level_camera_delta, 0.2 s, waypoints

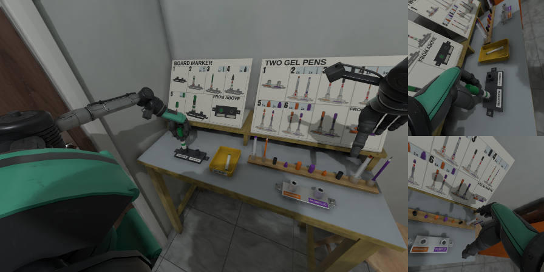R 357 266 305, 0 100 0, 71 0 70, 96, tips 15 -12 123, 21 106 124, 4 106 125, -13 107 122, -28 104 102. L -141 392 560, 0 100 0, -99 0 -15, 12, tips 15 -33 124, 24 -60 126, 6 -59 125, -10 -42 57, -22 -41 51. Base. Camera 494, -6 58 81, 99 10 0

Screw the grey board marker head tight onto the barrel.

R500500500 L500499501500557500488t502479492i498512496m500509496r500498499l500500500 B500500500
